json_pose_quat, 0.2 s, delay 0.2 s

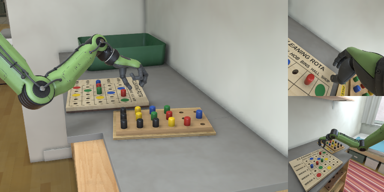R 579 -404 888, 18 -13 -97, 78 -58 22, 30, tips 15 24 124, 24 69 125, 7 70 125, -10 40 65. Base. Camera -363 -1194 1299, 73 58 -35, 62 -79 -1
{"arm": {"position": [0.579, -0.404, 0.888], "rotation": [0.100, 0.887, 0.447, 0.052], "gripper": 0.030, "thumb": [0.015, 0.024, 0.124], "index": [0.024, 0.069, 0.125], "middle": [0.007, 0.070, 0.125], "ring": [-0.010, 0.040, 0.065]}, "base": [0.000, 0.000, 0.000]}

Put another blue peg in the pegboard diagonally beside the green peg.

{"arm": {"position": [0.578, -0.505, 0.889], "rotation": [0.109, 0.933, 0.342, 0.040], "gripper": 0.031, "ring": [-0.010, 0.040, 0.066]}}
